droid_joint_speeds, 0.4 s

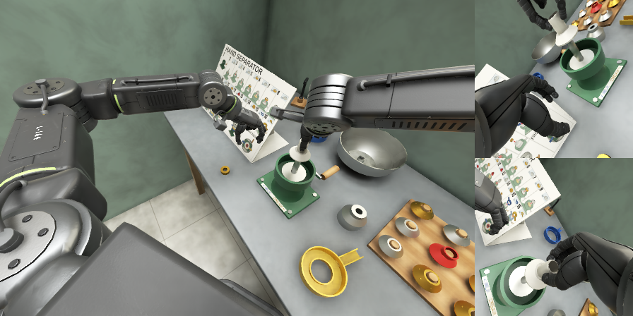R joints 119 11 -113 106 75 -67 99, 496 44 992, -1 0 -100, 100 3 -1, 18, tips 12 23 104, 20 54 105, 5 52 105, -8 36 47, -18 35 43. L joints 85 64 -90 112 88 -50 -3, 502 198 923, 0 0 -100, -64 77 0, 46, tips 12 -10 105, 20 -68 105, 5 -69 105, -8 -34 55, -18 -33 50. Torso joints 673. Base. Head 28 50. Camera 122 37 1338, 56 30 -77, 47 -88 0

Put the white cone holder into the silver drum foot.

[-0.09, 0.00, -0.07, 0.02, -0.15, 0.04, 0.09, 0.96, 0.000, 0.000, 0.000, 0.000, 0.000, 0.000, 0.000, 0.000, 0.000, 0.000, 0.000, 0.000, 0.000, 0.000, 0.000, 0.00, 0.00, 0.00, 0.00, 0.00, 0.00, 0.00, 0.43, 0.000, 0.000, 0.000, 0.000, 0.000, 0.000, 0.000, 0.000, 0.000, 0.000, 0.000, 0.000, 0.000, 0.000, 0.000, 0.000, 0.000, 0.000, 0.000, 0.00, 0.00]
